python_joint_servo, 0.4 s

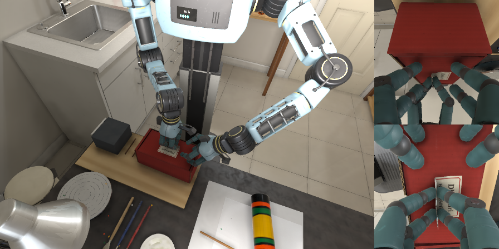R joints 4 -8 -31 97 -7 -102 40, 383 -31 119, 5 -1 -100, 98 -18 6, 0, tips 18 -6 130, 19 6 131, -19 7 131, -19 -5 131. L joints 58 42 -97 88 116 -39 -171, 405 46 127, -11 -70 -71, 98 -17 2, 39, tips 19 27 131, 19 -28 131, -19 -28 131, -19 28 131. Torso joints 819. Base. Camera 827 102 785, -64 -11 -76, -21 98 4
right.servo_j([0.070, -0.137, -0.543, 1.693, -0.121, -1.783, 0.706])
right.gripper.move(0.000)
right.move_thumb(0.018, -0.006, 0.130)
right.move_index(0.019, 0.006, 0.131)
right.move_middle(-0.019, 0.007, 0.131)
right.move_ring(-0.019, -0.005, 0.131)
left.servo_j([1.012, 0.730, -1.698, 1.539, 2.031, -0.682, -2.983])
left.gripper.move(0.039)
left.move_thumb(0.019, 0.027, 0.131)
left.move_index(0.019, -0.028, 0.131)
left.move_middle(-0.019, -0.028, 0.131)
left.move_ring(-0.019, 0.028, 0.131)
torso.move(0.819)
base.move(0.000, 0.000, 0.000)

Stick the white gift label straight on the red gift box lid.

right.servo_j([0.206, -0.120, -0.511, 1.536, 0.086, -1.863, 0.747])
right.gripper.move(0.014)
right.move_thumb(0.018, -0.016, 0.130)
right.move_index(0.019, 0.015, 0.131)
right.move_middle(-0.019, 0.014, 0.131)
right.move_ring(-0.019, -0.016, 0.131)
left.servo_j([1.003, 0.716, -1.696, 1.514, 2.043, -0.695, -2.991])
left.gripper.move(0.044)
left.move_thumb(0.021, 0.033, 0.132)
